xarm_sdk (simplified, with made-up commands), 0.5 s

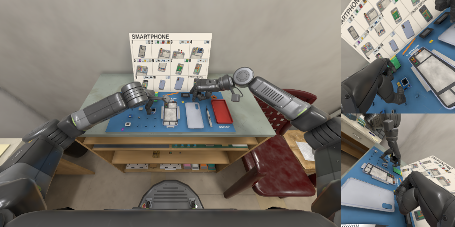R 505 -119 66, 9 33 -94, 24 91 34, 0, tips 21 45 80, 17 48 125, 6 44 75, -10 40 66, -23 39 60. L 487 95 32, 5 2 -100, -99 9 -5, 29, tips 16 -17 107, 16 -77 107, 6 -44 74, -10 -40 66, -22 -39 59. Base. Head 0 50. Camera 89 -1 496, 61 0 -79, 0 -100 0
right.set_servo_cartesian([505.3, -119.1, 66.3, 160.0, 0.0, 165.1])
right.set_gripper_position(0)
right.move_thumb(20.6, 44.7, 80.2)
right.move_index(17.1, 48.1, 124.6)
right.move_middle(5.8, 43.8, 74.5)
right.move_ring(-10.2, 40.3, 65.8)
right.move_little(-22.5, 38.8, 60.0)
left.set_servo_cartesian([487.4, 95.3, 32.1, -177.0, 1.7, -94.9])
left.set_gripper_position(255)
left.move_thumb(15.6, -16.7, 106.7)
left.move_index(16.0, -77.3, 107.3)
left.move_middle(6.4, -43.7, 74.4)
left.move_ring(-9.7, -39.8, 66.1)
left.move_little(-21.7, -38.6, 59.3)
base.move(0.0, 0.0, 0.0)
head.move(-0.1, 50.1)

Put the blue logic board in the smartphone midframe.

right.set_servo_cartesian([505.2, -119.0, 66.3, 160.1, 0.1, 165.1])
right.move_thumb(20.5, 44.7, 80.1)
right.move_index(17.6, 48.3, 125.1)
right.move_middle(5.8, 43.1, 75.0)
right.move_ring(-10.2, 40.4, 65.7)
right.move_little(-22.4, 38.3, 60.1)
left.set_servo_cartesian([483.7, 94.7, 32.2, -173.2, 9.2, -125.9])
left.set_gripper_position(258)
left.move_thumb(15.4, -16.2, 106.6)
left.move_index(15.6, -77.7, 107.3)
left.move_middle(6.4, -43.7, 74.5)
left.move_ring(-9.7, -39.7, 66.5)
left.move_little(-21.3, -38.6, 59.2)
base.move(0.0, -0.1, 0.0)
head.move(-0.2, 50.0)
